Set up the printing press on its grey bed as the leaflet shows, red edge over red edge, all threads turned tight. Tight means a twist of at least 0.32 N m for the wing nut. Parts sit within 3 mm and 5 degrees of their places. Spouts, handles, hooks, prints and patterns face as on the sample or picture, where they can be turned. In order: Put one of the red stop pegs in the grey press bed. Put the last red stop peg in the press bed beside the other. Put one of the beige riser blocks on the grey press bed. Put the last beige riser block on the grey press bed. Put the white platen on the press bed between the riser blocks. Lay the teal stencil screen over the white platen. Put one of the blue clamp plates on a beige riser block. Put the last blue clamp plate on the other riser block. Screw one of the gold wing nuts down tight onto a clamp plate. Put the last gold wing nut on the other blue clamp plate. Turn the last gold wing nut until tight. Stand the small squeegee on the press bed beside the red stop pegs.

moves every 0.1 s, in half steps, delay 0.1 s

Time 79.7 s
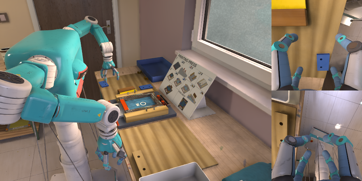C529 R472647383499600500403499524040t500473623i527500623m500527623r473500623e427553343 L450651574501600500463500407104t500559623i559500623m500441623r441500624e414572633

L464516549e422500509
L455522559500496500500
L453532560
L454550557500498500500
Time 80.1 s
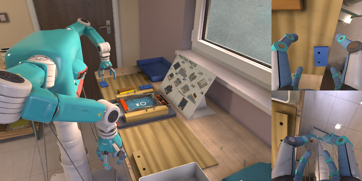C529 R472647383499600500403499524040t500473623i527500623m500527623r473500623e427553343 L443654584501600500465500406104t500559623i559500623m500441623r441500624e399573635

L458560551500498500500
L470546533500498500500
L486522514
L497508503
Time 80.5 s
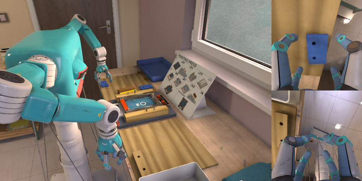C529 R472647383499600500403499524040t500473623i527500623m500527623r473500623e427553343 L435666594501600499466500406104t500559623i559500623m500441623r441500624e393568634

L500500500
hold
hold
L499502498t500494500i496500500m500504500r503500500
